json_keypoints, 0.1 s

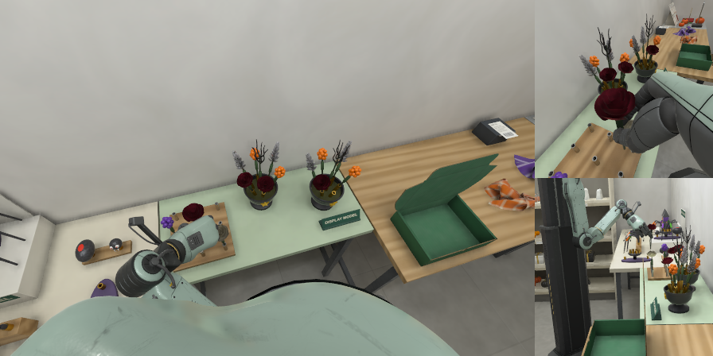R 259 395 265, 29 53 -79, 86 -52 -3, 0, tips 19 43 148, 22 69 150, 8 54 78, -13 51 69. Base. Head 33 53. Camera 92 41 936, 50 33 -80, 55 -84 0
{"arm": {"points": [223.7, 331.3, 359.8, 250.1, 400.6, 264.9, 267.2, 390.3, 264.3], "thumb": [19.5, 42.8, 148.3], "index": [21.6, 69.4, 149.9], "middle": [8.0, 53.9, 77.9], "ring": [-13.5, 51.3, 68.8]}, "base": [0.0, 0.0, 0.000], "head": [0.577, 0.926]}

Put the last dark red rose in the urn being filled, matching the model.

{"arm": {"points": [261.9, 299.1, 376.3, 287.2, 367.0, 280.1, 304.3, 356.5, 279.3], "thumb": [20.5, 49.2, 146.5], "index": [21.8, 64.3, 148.6], "middle": [8.0, 54.0, 77.9], "ring": [-13.5, 51.4, 68.7]}, "base": [0.3, 0.0, 0.000]}
